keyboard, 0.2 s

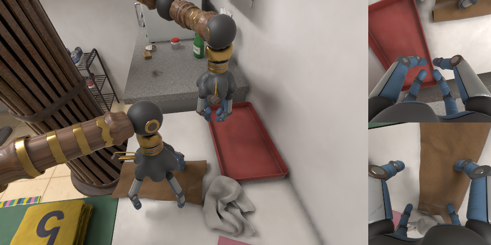R -105 556 233, 0 99 -14, 69 10 71, 165, tips 0 -92 179, 92 0 179, 0 93 179, -92 0 179. L 88 454 453, 1 100 -8, -82 -4 -58, 30, tips 0 25 179, 25 0 178, 0 -25 179, -24 0 178. Base. Camera 1419, -4 74 68, 100 5 0

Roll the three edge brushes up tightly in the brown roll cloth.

R> f1 w3 x1
